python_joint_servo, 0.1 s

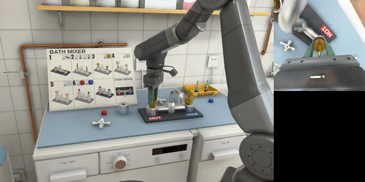R joints 14 35 83 0 62 -24, 533 -182 87, 0 0 -100, -18 98 0, 39. Torso joints 410. Base. Camera 71 589 471, 54 -76 -36, -81 -59 3
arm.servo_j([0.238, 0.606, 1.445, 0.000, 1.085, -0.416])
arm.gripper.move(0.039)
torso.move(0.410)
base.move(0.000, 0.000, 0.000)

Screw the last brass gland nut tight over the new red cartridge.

arm.servo_j([0.236, 0.609, 1.443, -0.003, 1.087, -0.413])
arm.gripper.move(0.029)
